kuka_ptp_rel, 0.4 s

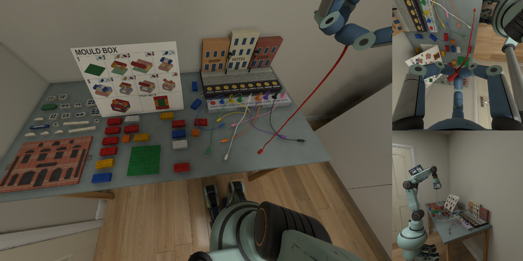R joints 27 -29 84 23 110 -167, 219 8 468, 17 23 -96, -86 52 -3, 9, tips 0 -15 133, 8 6 130, -9 7 131. Torso joints 139. Base. Camera 51 202 553, 49 -6 -87, -12 -99 0

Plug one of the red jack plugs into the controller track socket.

PTP_REL {A1 0.11, A2 0.01, A3 0.00, A4 0.04, A5 0.03, A6 -0.08}
GRIP(0.0)
SET_base({forward -6.8, left -42.0, turn_left 0.00})
